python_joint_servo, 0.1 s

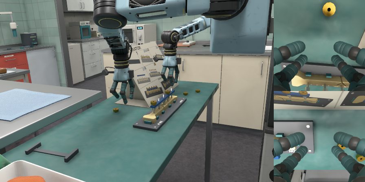R joints 70 66 -93 123 -110 76 -32, 374 -238 936, 0 0 -100, 2 -100 0, 37, tips 19 -26 111, 19 26 111, -19 29 131, -19 -29 131. L joints 90 16 -115 84 -86 65 -17, 476 46 926, -1 0 -100, 11 -99 0, 36, tips 19 26 110, 19 -26 110, -19 -29 131, -19 29 131. Torso joints 801. Base. Camera -36 846 1239, 47 -84 -29, -88 -48 -5
right.servo_j([1.213, 1.154, -1.632, 2.143, -1.915, 1.326, -0.553])
right.gripper.move(0.037)
right.move_thumb(0.019, -0.026, 0.111)
right.move_index(0.019, 0.026, 0.111)
right.move_middle(-0.019, 0.029, 0.131)
right.move_ring(-0.019, -0.029, 0.131)
left.servo_j([1.570, 0.287, -2.015, 1.462, -1.509, 1.130, -0.305])
left.gripper.move(0.036)
left.move_thumb(0.019, 0.026, 0.110)
left.move_index(0.019, -0.026, 0.110)
left.move_middle(-0.019, -0.029, 0.131)
left.move_ring(-0.019, 0.029, 0.131)
torso.move(0.801)
base.move(0.000, 0.000, 0.000)

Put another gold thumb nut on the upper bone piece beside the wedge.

right.servo_j([1.170, 1.310, -1.703, 2.196, -1.979, 1.217, -1.011])
right.move_middle(-0.019, 0.029, 0.130)
left.servo_j([1.490, 0.177, -1.998, 1.148, -1.463, 1.131, -0.018])
left.move_thumb(0.019, 0.025, 0.110)
left.move_index(0.019, -0.027, 0.111)
